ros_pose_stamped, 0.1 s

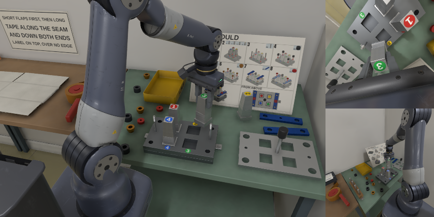R 419 -215 160, 0 0 -100, 49 87 0, 34. Base. Camera -297 -297 681, 76 24 -61, 27 -96 -5
pose: {position: {x: 0.4190, y: -0.2152, z: 0.1598}, orientation: {x: -0.251, y: -0.968, z: 0.002, w: 0.001}}
gripper: {position: 0.0344}
base: {forward: 0.0000, left: 0.0000, turn_left: 0.000}

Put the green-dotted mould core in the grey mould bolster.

pose: {position: {x: 0.3765, y: -0.1981, z: 0.1674}, orientation: {x: -0.122, y: -0.993, z: 0.001, w: 0.002}}
gripper: {position: 0.0002}
